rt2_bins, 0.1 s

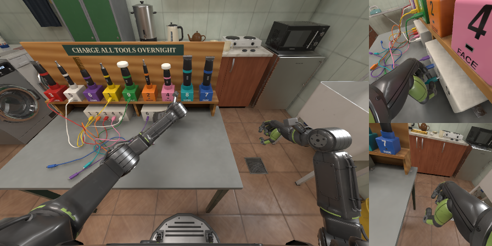R 448 -339 114, 17 43 -89, 96 -28 5, 17, tips 17 25 107, 17 69 107, 6 44 74, -10 40 66, -21 39 60. L 629 134 28, 43 2 -90, -2 -100 -3, 1, tips 19 -33 107, 18 -55 110, 7 -45 62, -10 -43 55, -22 -41 51. Base. Head 0 46. Camera 103 -2 557, 69 0 -72, 0 -100 0

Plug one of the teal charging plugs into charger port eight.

0 128 128 128 128 128 128 209 128 128 128 128 128 128 128 128 128 128 128 128 128 128 128 128 128 129 128 128 130 255 128 128 128 128 128 127 128 128 128 128 128 128 128 128 128 128 128 128 128 128
